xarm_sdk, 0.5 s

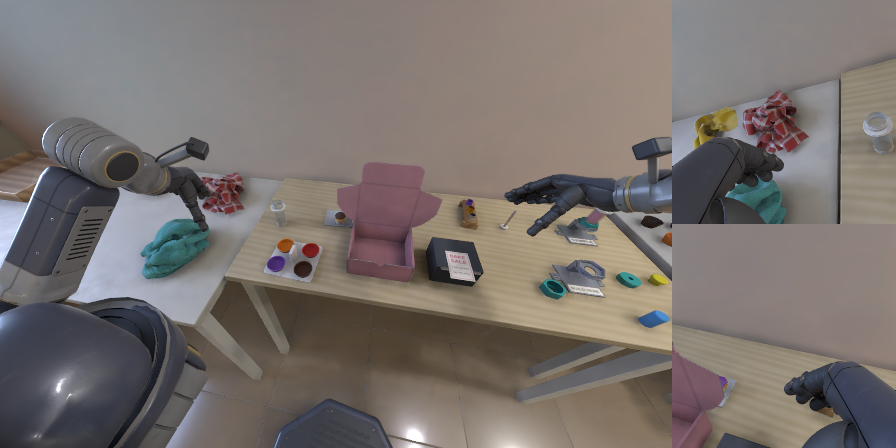R 585 -247 255, -8 57 -82, 99 13 0, 96, tips 15 -12 123, 21 106 124, 4 106 125, -13 107 122, -28 104 102. L 390 435 243, 11 -8 -99, -79 -62 -3, 96, tips 15 12 123, 21 -106 124, 4 -104 125, -13 -107 122, -28 -104 102. Base. Camera 111 25 578, 68 22 -70, 31 -95 0
right.set_servo_cartesian([585.0, -247.1, 255.2, -179.7, -35.0, 97.6])
right.set_gripper_position(850)
right.move_thumb(15.0, -12.1, 123.1)
right.move_index(21.1, 105.7, 124.2)
right.move_middle(4.0, 106.3, 125.3)
right.move_ring(-12.5, 106.7, 121.6)
right.move_little(-28.1, 104.4, 102.2)
left.set_servo_cartesian([390.2, 434.7, 243.5, -178.1, -7.5, -52.0])
left.set_gripper_position(850)
left.move_thumb(15.0, 12.0, 123.1)
left.move_index(21.0, -105.6, 124.2)
left.move_middle(4.0, -104.1, 125.3)
left.move_ring(-12.6, -106.5, 121.6)
left.move_little(-28.2, -104.3, 102.3)
base.move(0.0, 0.0, 0.0)

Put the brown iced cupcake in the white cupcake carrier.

right.set_servo_cartesian([585.0, -247.1, 255.4, -179.6, -35.0, 97.5])
right.move_thumb(14.9, -12.0, 123.1)
left.set_servo_cartesian([390.4, 434.7, 243.6, -178.0, -7.5, -52.1])
left.set_gripper_position(632)
left.move_index(15.4, -105.6, 124.0)
left.move_middle(5.9, -43.3, 75.4)
left.move_ring(-10.1, -39.7, 70.3)
left.move_little(-21.7, -38.7, 61.9)
